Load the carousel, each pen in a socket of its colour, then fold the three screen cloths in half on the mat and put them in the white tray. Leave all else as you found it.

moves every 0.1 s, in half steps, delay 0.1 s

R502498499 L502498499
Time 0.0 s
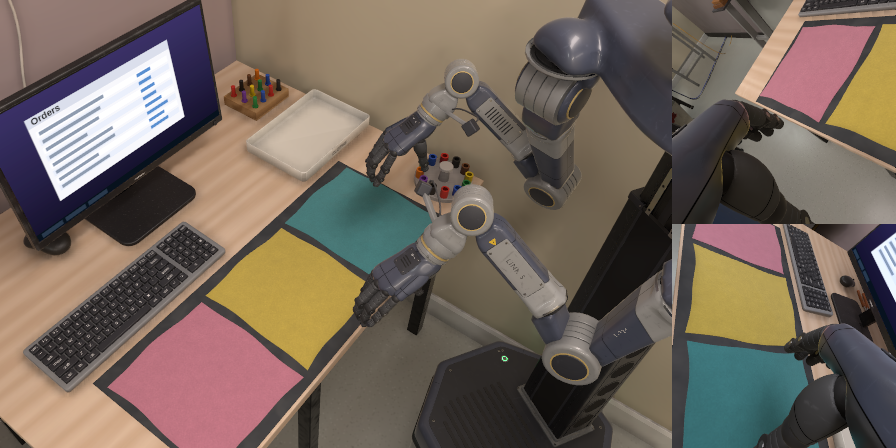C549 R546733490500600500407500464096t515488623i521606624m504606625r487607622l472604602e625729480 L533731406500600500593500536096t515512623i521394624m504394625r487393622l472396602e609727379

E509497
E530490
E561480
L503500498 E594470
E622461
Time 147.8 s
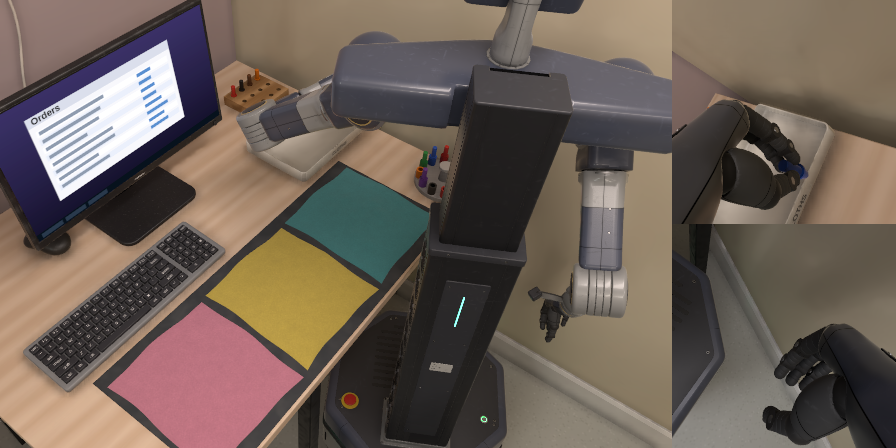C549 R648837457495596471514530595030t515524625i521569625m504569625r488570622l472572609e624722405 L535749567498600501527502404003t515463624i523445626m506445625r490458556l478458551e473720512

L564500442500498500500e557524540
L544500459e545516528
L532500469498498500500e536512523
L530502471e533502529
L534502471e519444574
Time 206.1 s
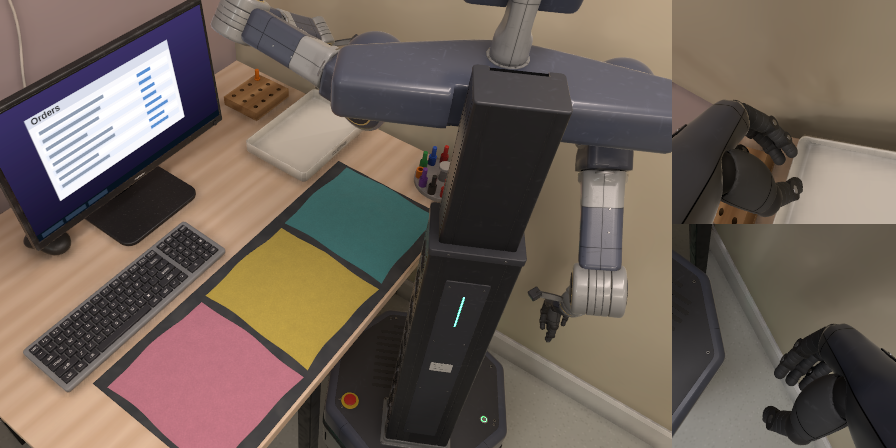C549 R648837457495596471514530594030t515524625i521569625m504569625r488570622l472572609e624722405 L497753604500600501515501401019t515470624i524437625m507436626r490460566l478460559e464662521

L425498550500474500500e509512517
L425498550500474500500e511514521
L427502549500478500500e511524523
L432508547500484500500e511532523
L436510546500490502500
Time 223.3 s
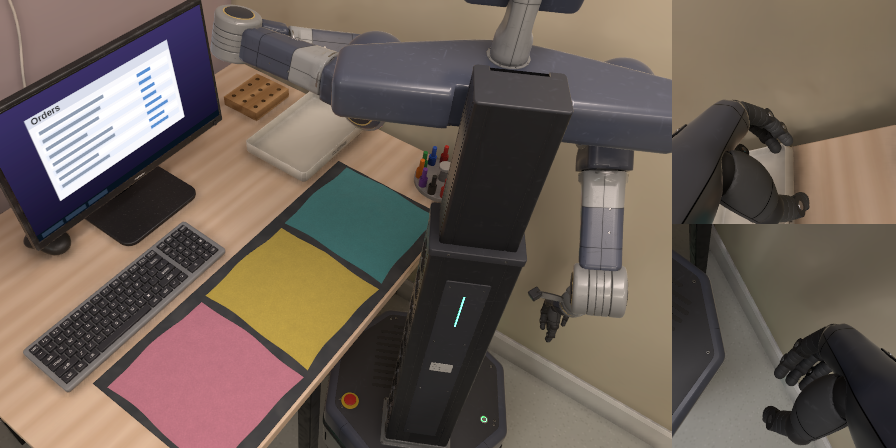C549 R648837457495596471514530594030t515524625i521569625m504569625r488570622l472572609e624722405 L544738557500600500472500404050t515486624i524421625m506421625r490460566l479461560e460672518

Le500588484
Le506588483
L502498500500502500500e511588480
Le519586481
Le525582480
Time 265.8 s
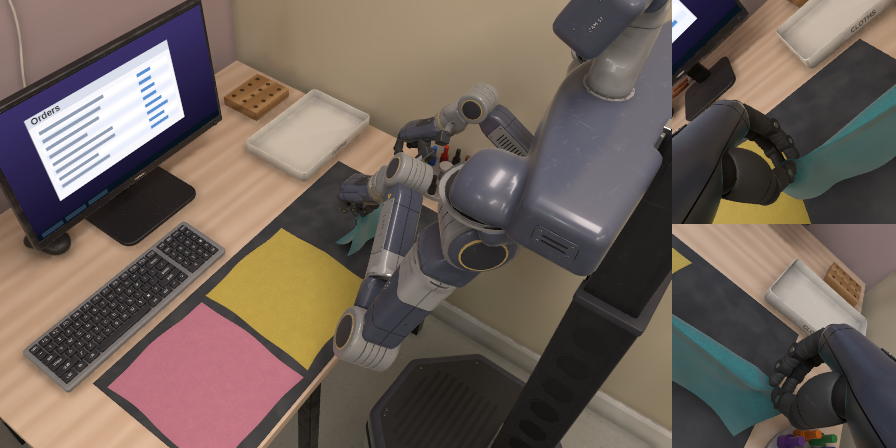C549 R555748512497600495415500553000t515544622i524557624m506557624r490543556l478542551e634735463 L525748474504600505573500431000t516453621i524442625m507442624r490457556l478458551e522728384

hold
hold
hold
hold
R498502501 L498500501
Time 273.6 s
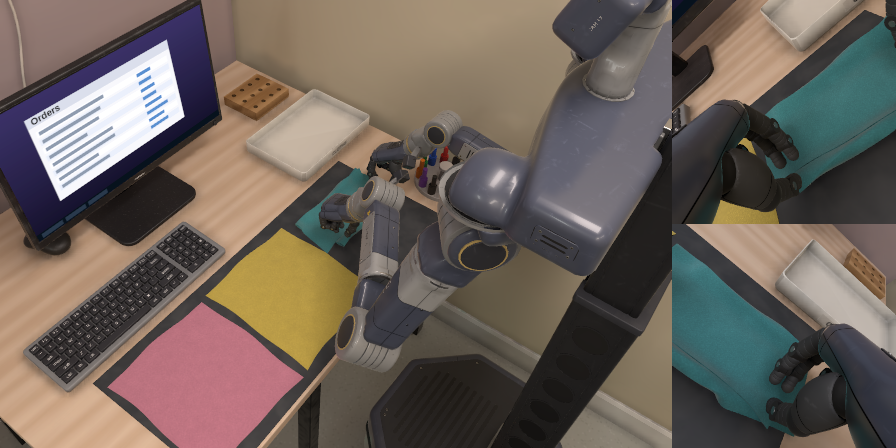C549 R542772519497600495415500553011t515534624i524559625m506559625r490540566l479539560e628736465 L517772482504600504573500431010t515466624i524441625m506440625r490460566l478461559e523729384

R502516499t500505499i500496500m500496500l500500499 L499518498t500494499i499504500m500504500r500500499l501500500
R502518499t501509497i499494499m500494498r500501498l500500498 L500520497t501490497i499506499m500506498r500499498l500499498
R502516499t499499501i500499500m500499500r500500501l500500501 L502518499t500500501i500501501m500501501r500500501l500500501
R502514499t500500501i500501500m500499500r500500501l500500501 L502516499t500499500i501500500m500501500r500500501l500500501
R502510499t500505498i500498499m500498499r500500499l500500499 L502510499t500494498i500503499m500503499r500500499l500500499
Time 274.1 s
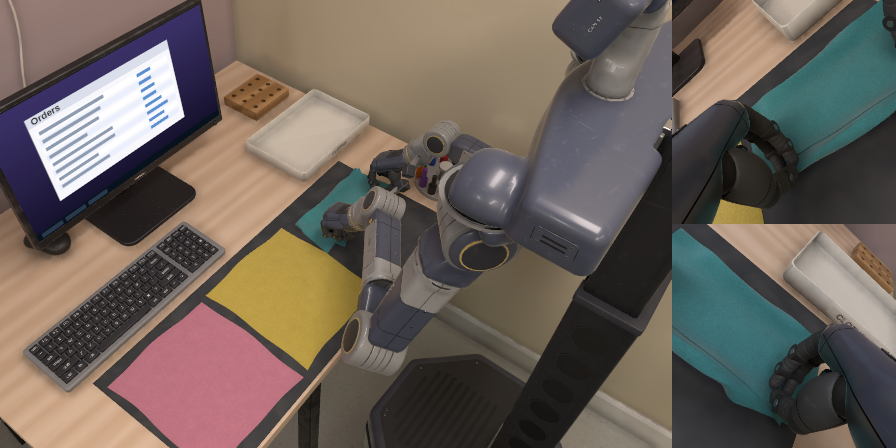C549 R542778519497600495415500553000t516542622i523555624m506554623r490541564l479539558e630736465 L518778482504600504573500431000t516457622i523445624m506445623r490459564l479461558e525730383

R500506500t500499500i500501500m500501500r500500501l500500501 L502506499t501486495i499507497m499507497r500500497l501500497
Rt500505499i500498500m500498500r500500499l501500499 L502506499t501490496i499505498m500505498
Rt501508497i499496499m499496499r500500497l501501498 Lt501496498i499503499m500503499r500500497l501499498
Rt501513495i499494498m499494498r500500497 Lt500499500i499502500m500501500r500500497l501499498
R502502499t501510496r500500497 Lt500501500i500501500l500500498
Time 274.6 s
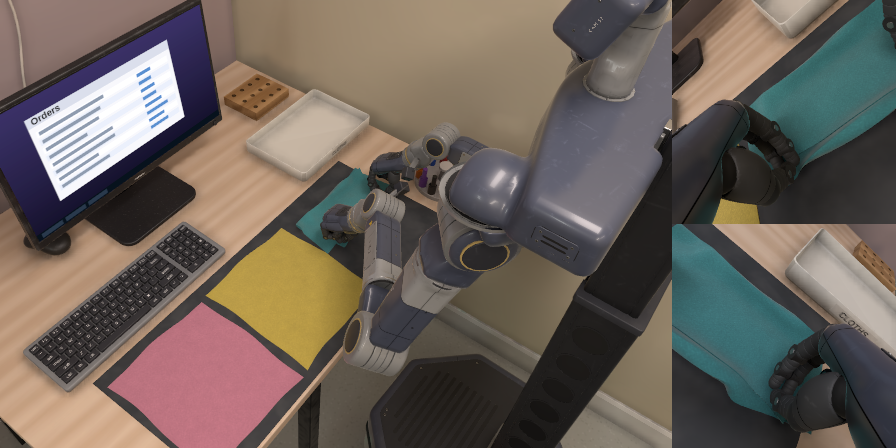C549 R542779519497600495415500553000t516545621i523554624m506553623r490540563l479540557e630736465 L517779482504600505573501431000t515454621i523447624m506447623r490460562l479460556e526730383

Rt501505498i499496499m500497499r500500497l500500498 Lt500501501m500500501r500500497l500500498
Rt499491504i501504502m501506503r500501503l500499503 Lt500502501i500499500m500499501l500500498
Rt499491503m501507503r500500505l500498503 Lt500503501r500499498l500499499
Ri501505502m501508503 Lt500504501i500498501m500498501r500498500l500499500
Rt500494502m501507503l500500502 Lr500499501l500500502
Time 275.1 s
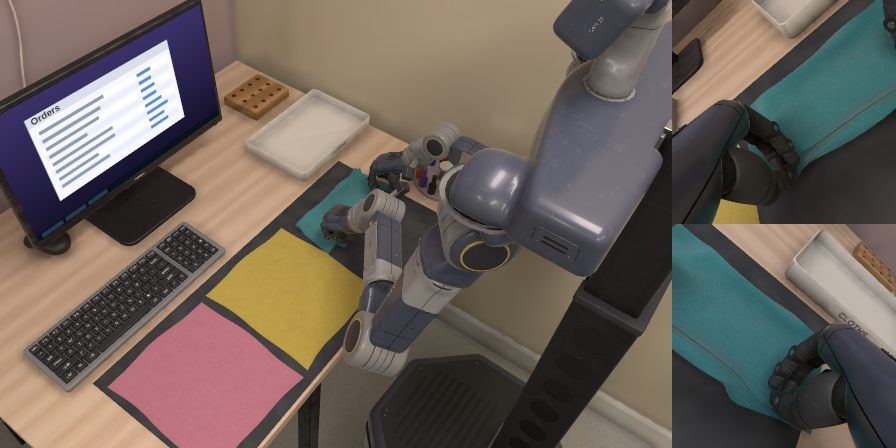C549 R542779519497600495415500553000t515541623i523556625m506555624r490540566l479539559e630736465 L518779482504600505573501431000t515457622i523446624m506447623r490459558l479459553e526730383

R503502500t500494502i501503501 Lt500503501r500500503
R504504505t500494502i501503501m501506503 Lt500502501l500501502
R506504508t500494501
R508504509t499494501m501506502
R506504508i500501500m500506502 Lt500503501l501500501
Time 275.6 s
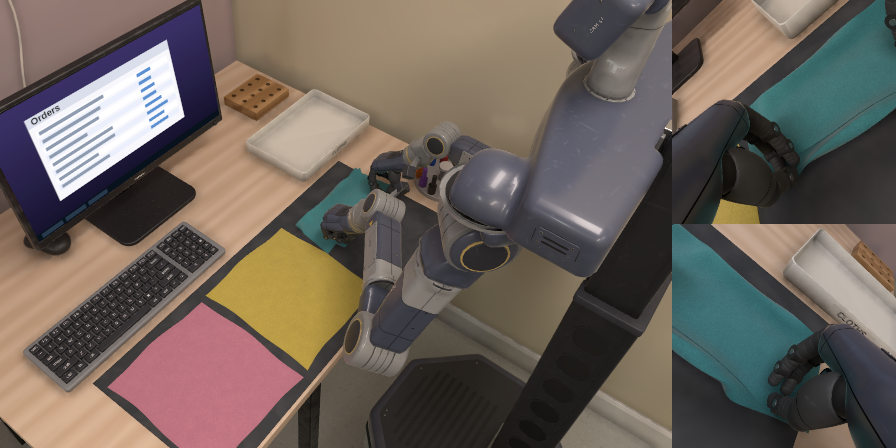C549 R543779520497600495415500553006t516537624i524558626m507557625r490540566l479539560e629736465 L518779482504600505573501431000t515458623i523446624m506447623r490459561l478460555e526730383

Rt498495501 Lm500498501r500500501
Ri500500499 Lr500500502l500500502
R502500499500500500500 L502500499500500500500
Ri500499500m500504502 Lt500504501
Rt498497501i500499500 L500500500
Rt499498501m500503502
Rt499499500 Lr500500501
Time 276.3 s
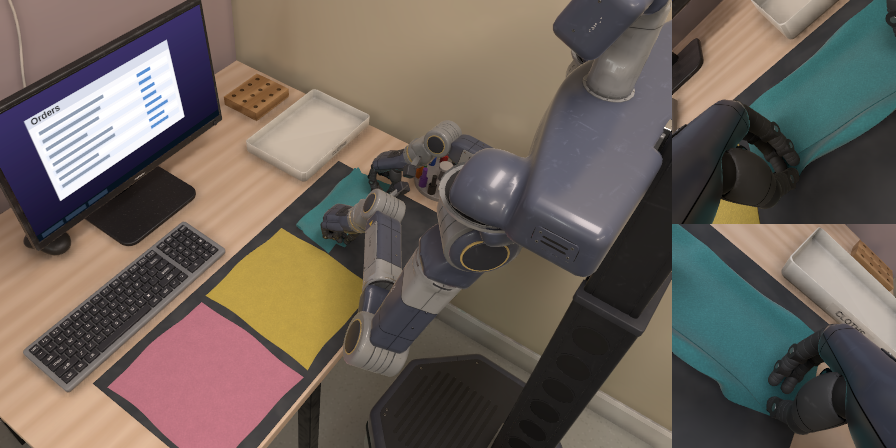C549 R543778520497600495415500553008t514535625i524557625m506558626r490540566l479539560e629736465 L518779482504600505573501431000t515461624i523446625m506446624r490459564l478460557e526730383

Rt499500500m500502502
Rm500502501 Lt500499500
R501504502
R501506502t500501500m500502501 Lr500500499
R501508502m500502501
R504508505t500502499 Lt500501500
R506508508m500502501 Lm500498501
R509508511t500503499 Lr500500501
R510506512t499503499m500502501 Li501498500
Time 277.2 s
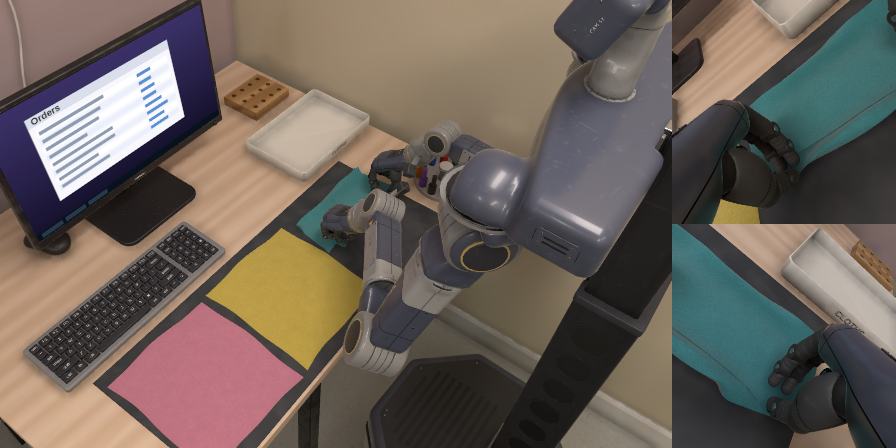C549 R543779521496600495415500553007t515535625i524557625m506557625r490540566l479539560e629736465 L518779482504600505573501431000t515461624i523446625m506446624r490459563l478460557e526730383

R510506512m500502501 Li500499500m500499501
R510506512 Lt500499500
R512506511 Lt500497499i500501500m500500501r500500498l501500499
R512506511 Lt500496499r499500497l501500498
R510506512 Lt500498499
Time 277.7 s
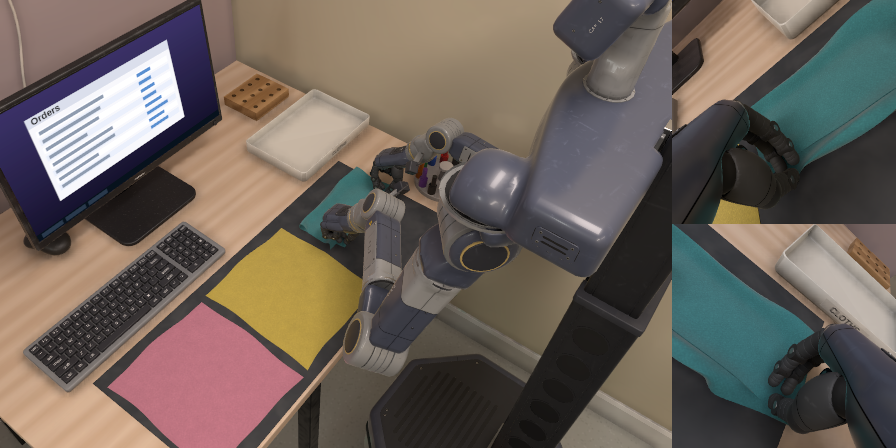C549 R545779524496600495415499552004t515538624i524557625m506557625r490540566l479539560e628736465 L517779482504600505573501431000t515460623i523446624m506447624r490459563l479460557e526730383

R510506512m500502502 Lr500500498l500499498
R509506511t499499501 Lt500502501i500499501m500499501l500500499
R510506510 Lr500500501l500500501
R510506510 Lt500503501m500498500
Lt500501501m500498501r500500502
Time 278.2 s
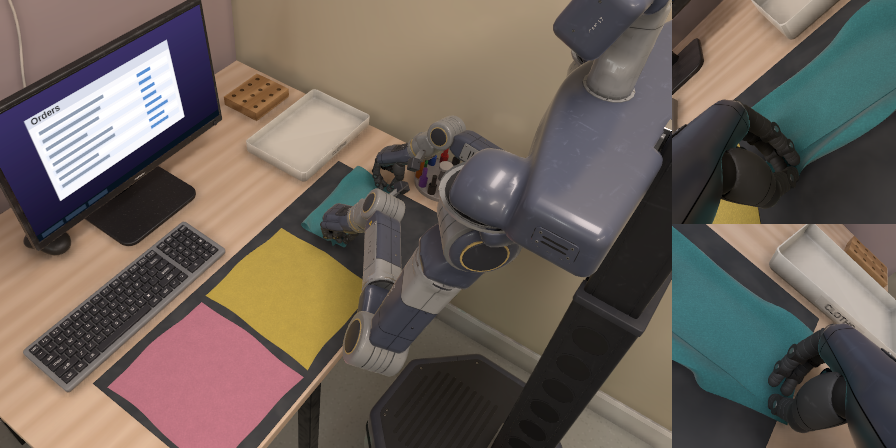C549 R546779526496600495415499552004t515538624i524557625m506556625r490540566l479539560e627736465 L517779482504600505573501431000t515460623i523446625m506447624r490459561l478460556e526730383

Ll501500501
Rt499499500 Lr500500501l501500501
Lm500499501r500500501l500500502
Lr500500501
Rm500503502 Lr500500501
Rt499498500 L502500499
L502496499r500500501l501501500
L503490500
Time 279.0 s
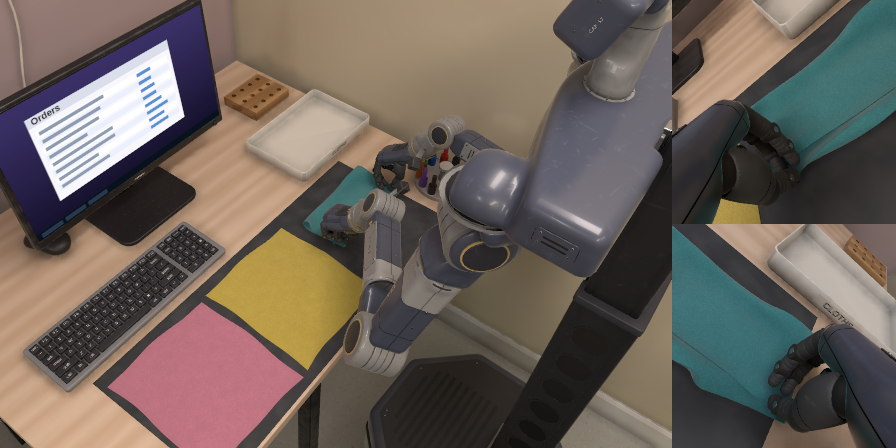C549 R546779527496600495415499552005t515537624i524557625m506556625r490540566l479539560e627736465 L518779482504600505573501431000t515460624i523445625m506446625r490459564l478460558e526730383

Rm500504501 L501486502
L501482502t500503500i500498500m500497500r500500502l500500501
Rm500504502 L500484503
R507506502m500504502 L491490508
L483494514
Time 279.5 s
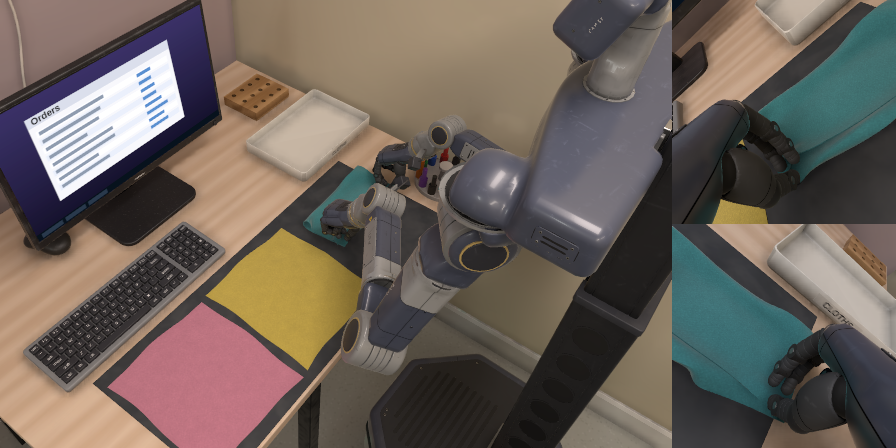C549 R546779527496600495415499553006t515537624i524557625m506557625r490540566l479539560e627736465 L517775483504600505573501431005t515463624i523443625m506443625r490459566l479461559e524729384

L481498518
L478498518
L484502513
L491504508
L497508505
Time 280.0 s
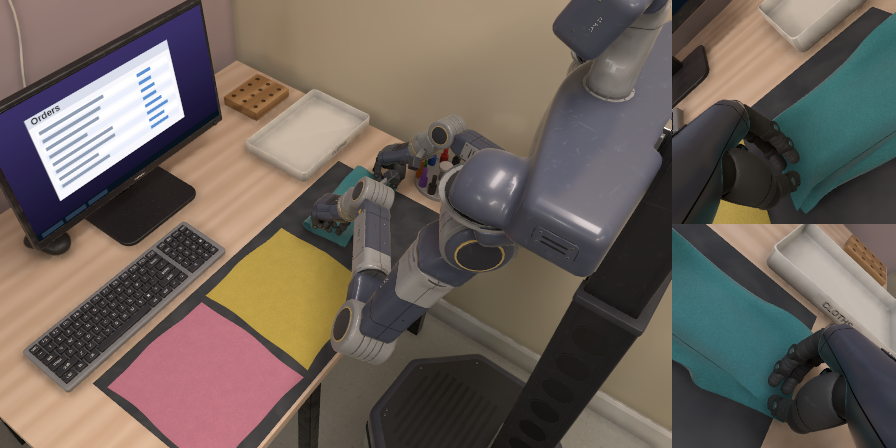C549 R546779527496600495415499553006t515537624i524557625m506557625r490540566l479539560e627736465 L512775487504600505573501431005t515463624i523443625m506443625r490459566l479461559e521728387

L500512503
Rm500503502 L502512499
Rt499499501 L502510499
L502506499
L503504500
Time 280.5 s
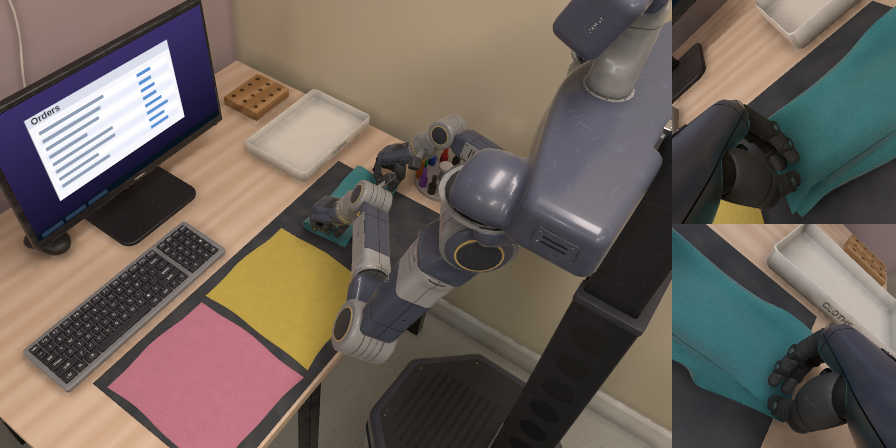C549 R546779527496600495415499553006t515537625i524557625m506557625r490540566l479539560e627736465 L511778487504600505573501431005t515463624i523443625m506443625r490459566l479461559e521728388

Rt499499500
L503500497
L505500496
L507500497
L509500495e499500496
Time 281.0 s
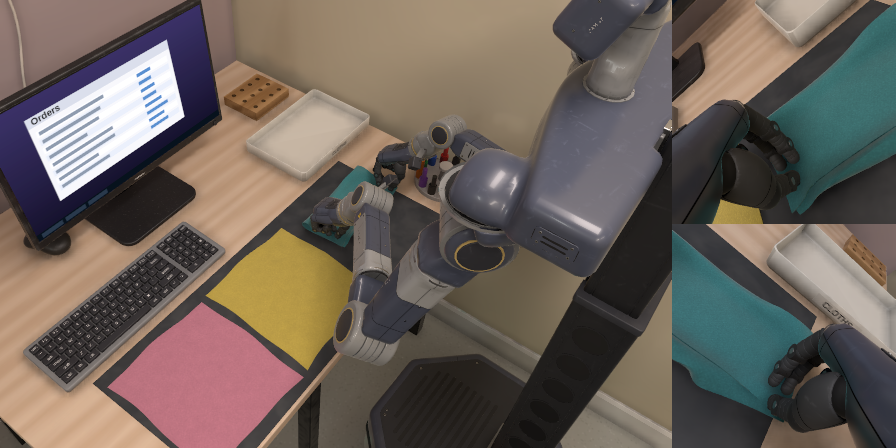C549 R546779527496600495415499553005t515537625i524557625m506557625r490540566l479539560e627736465 L512778487504600505573501431005t515463624i523443625m506443625r490459566l479461559e522729387

L511500494
L508500494
L511500494t500501501
L511500494
L509500495
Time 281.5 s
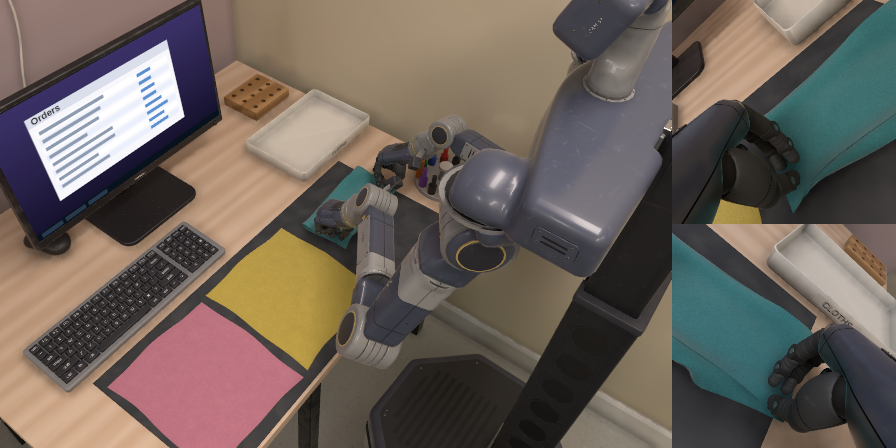C549 R546779527496600495415499553005t515537625i524557625m506557625r490540566l479539560e627736465 L515778485504600505573501431004t515462624i523443625m506443625r490459566l479461559e524729385

L508500494
L509502495
L507502497t500502500
L506500498
Rt499499500m500502502 Lt500503500m501501500
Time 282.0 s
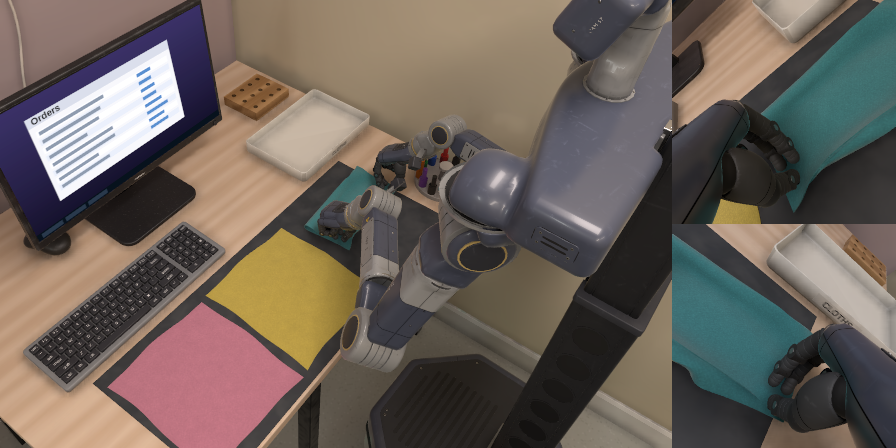C549 R546779527496600495415499553005t515537625i524557625m506557625r490540566l479539560e627736465 L516778484504600505573501431004t515462624i523443625m506442625r490459566l479461559e525730385

hold
Lt500502501
L502500499
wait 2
R506502501m500503502 L502496499
R506496501 L502488499m499500500
R503484500m500503501 L500476500t500501500
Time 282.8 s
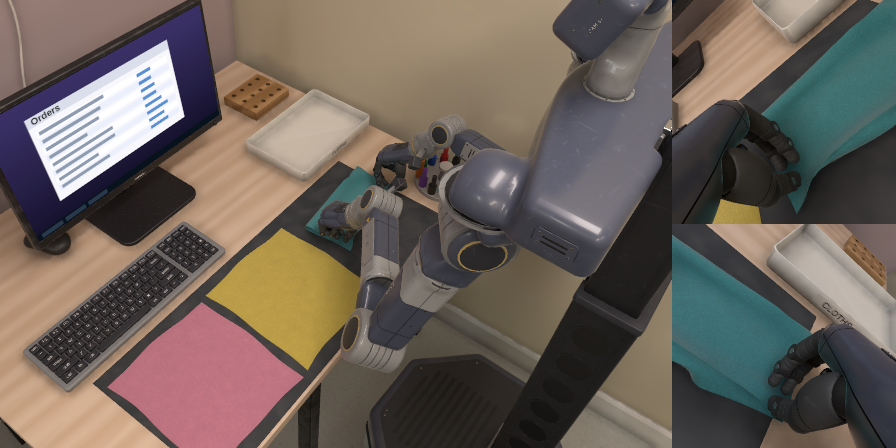C549 R546778527496600495415500553006t514536624i524557625m506557626r490540566l479539560e627736465 L516778484504600505573501431006t515464625i523443625m507443625r490459566l479461559e525730384

R502470499t500497500i500503500m500505500 L500466500t500502499i500497500m500497500
R495462497m500503499 L495462497
R491462495t501498500m500501499 L488462494e480490501
R485462491t501495500i500505500m500503499 L479464494t500505500i500494500m500494500
R482464491t501497500i500503500m500501499 L477466493t500503500i500497500m500496500
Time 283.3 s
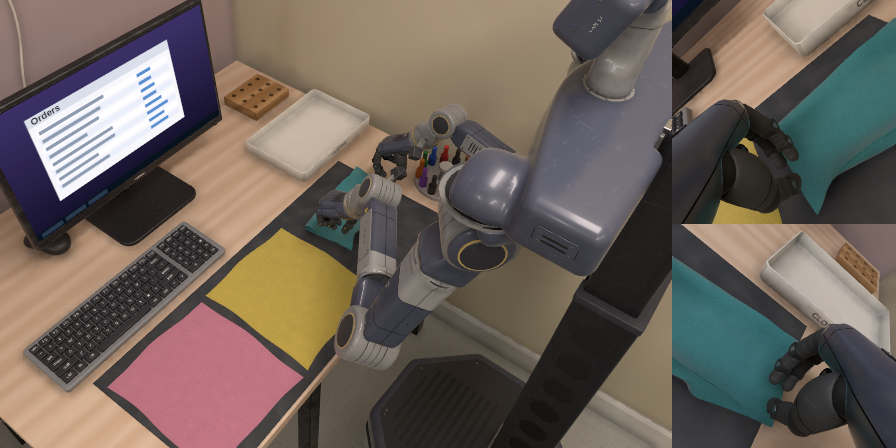C549 R545770526497600495415500553012t515533624i524560625m506561626r490540566l479539560e626736465 L514769484504600505573501431011t515466624i523440625m507440625r490459566l479461559e523729385

R482464494t500492500i500508500m500507499 L477466493t500508500i500492500m500491500
R484464493t500497500i500502500m500502500 L478466492t500503500i500497500m500497500
R484466493t500491500i500509500m500509500 L478466492t500509500i500491500m500491500
R484468493t500498500i500502500m500502500 L482468494t500503500i500497500m500498500
R488476494t500493500i500507500m500507500 L485476494t500508500i500493500m500493500
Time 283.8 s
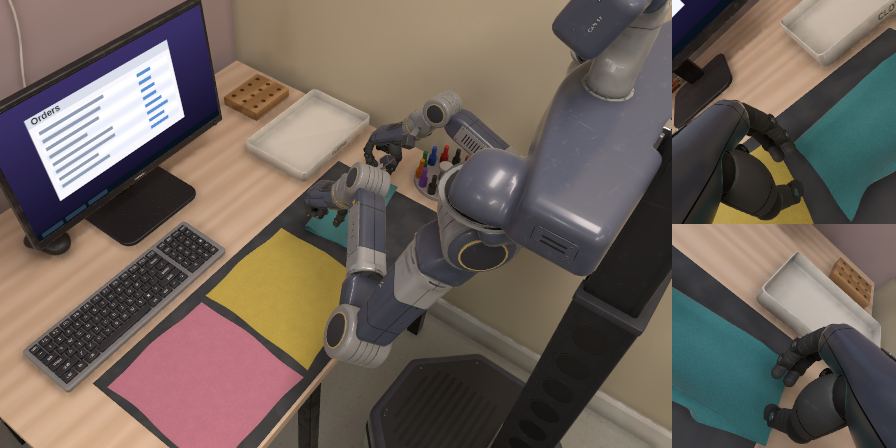C549 R540760524497600495415500553031t515524624i524570625m506570625r490540566l479539560e619736467 L507759482504600505573501431031t515476624i523430625m507429625r490459566l479461559e518726384

R495484497 L492484496
R499492498 L496492498
hold
Rt500499500
hold
R500500497t500498500i500501500m500501500 L500500497i500499500m500499500
R496500488 L496502488e497498490
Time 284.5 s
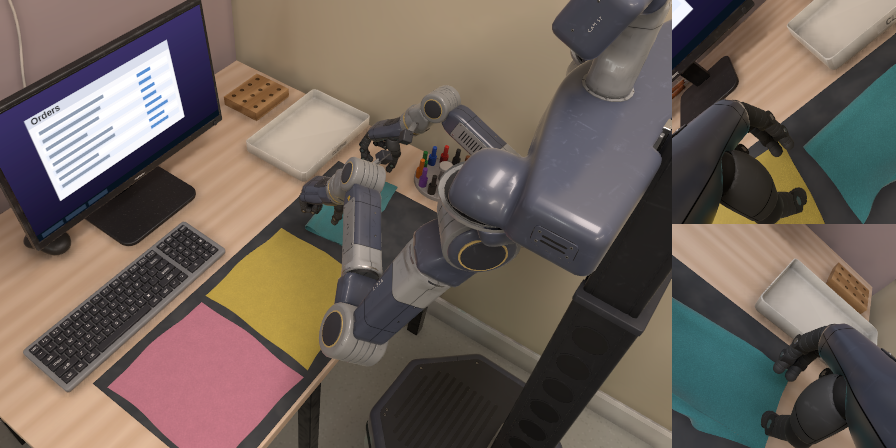C549 R539758524497600495415500553039t515520624i524574625m506574625r490540566l479539560e618736468 L506757481504600505573501431040t515481624i523426625m507425625r490459566l479461559e517725384

R488502476t500497500i500503500m500503500 L490502478t500503500i500497500m500497500
R479504458500502500500t500497500i499503500m500503500 L478504461500498500500i500497500
R468506441m500503500 L469506443500496500500t500503500i500497500m500497500
R462508431502504499500t500496500i500504500m500504500 L463508432500496500500t500504500i500496500m500496500e526502437
R459508425t500498500i500503500m500502500 L460508429500496500500i500497500m500498500e521494437
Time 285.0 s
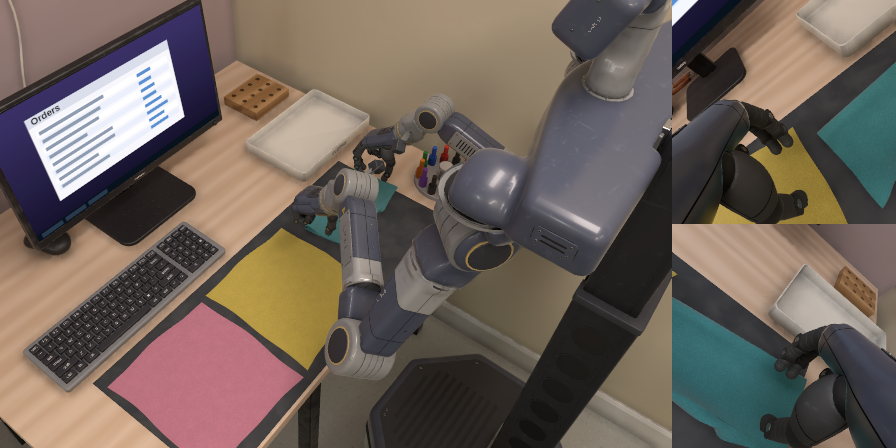C549 R533759514497600495416500554047t515516624i523577625m506578625r490540566l479539560e620736467 L500758471504600505574501433047t514484624i523422625m507422625r490459566l479461559e521726372

R458508426500504500500t500494500i500506500m500505500 L459510430500496500500t501506500i500495500m500495500e518490436
R458508426t500497500i500502500m500502500 L459510430498496501500t501503500i500498500m500498500e514486437
R459508428500504500500t501494500i500506500m500506500 L460508429498496501500t500506500i500494500m500494500e512480439
R459508428500504500500t501498500i500502500m500503500 L460508429t500502500i500497500m500498500e510476440
R459508428501504502500t500494500i500507500m500507500 L459508430500496500500t500507500i500493500m500493500e510474443
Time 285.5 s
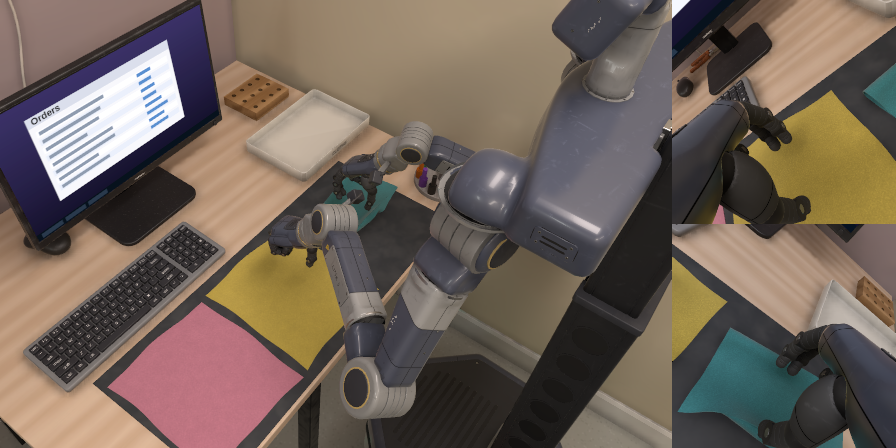C549 R521762494497600495418500557059t515510625i524584625m507584626r490540566l479539560e616736468 L488761452503600505576501435060t515490624i524416625m507416625r490459566l479461559e526722355

R461508426t500497500i500502500m500503500 L459510430500496500500t500503500i500498500m500498500e510472446
R461506426500504500500t500493500i500507500m500506500 L460510429500496500500t500507500i500494500m500493500e510470448
R459508428t500497500i500503500m500503500 L462510431500496500500t500503500i500498500m500497500e511468453
R463512435500502500500t500494500i500506500m500506500 L466512440498496501500t500506500i500494500m500494500e510474461
R471516446500502500500 L473518455
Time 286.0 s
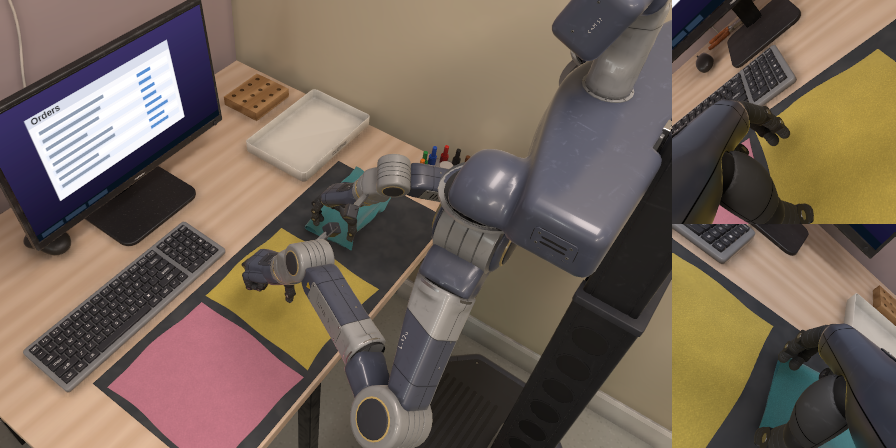C549 R510764475497600496420500560072t515504625i524591626m507590626r490540566l479539560e609735466 L478764434503600505578501438072t515497624i524410626m507409625r490459566l479461559e528715343

R482526465500502500500 L487528474
R493536485 L497536490
R500540497 L502538499
R503538500 L501536502
R503532500 L501530502
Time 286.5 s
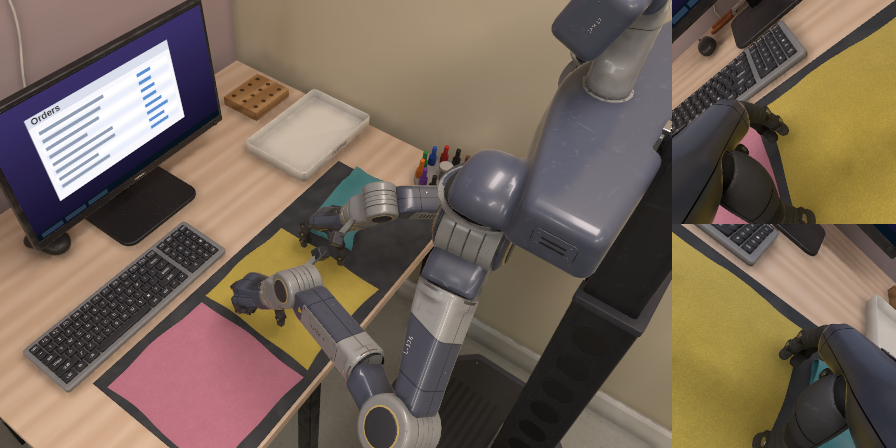C549 R505773467498600496420500561079t515500625i524594626m507594626r490540566l479539560e605734465 L474773428502600505579501439080t515501624i524406626m507406625r490459566l479461559e531714341

R503524500 L503522500
R503518500 L502516499
R503514500 L503512500
R503510500 L503510500
R503508500
